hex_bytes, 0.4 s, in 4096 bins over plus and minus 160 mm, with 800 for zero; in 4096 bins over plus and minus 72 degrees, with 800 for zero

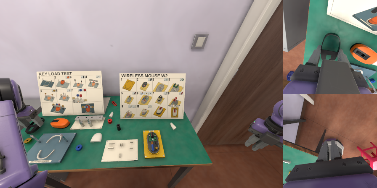R 481 422 197, 0 100 0, 64 0 -77, 12. L -636 478 341, -1 100 -1, 98 1 19, 56. Base. Camera 1335, 0 60 80, 100 0 0

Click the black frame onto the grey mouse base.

800800800800800800E038E8B424897F5807962800800800800
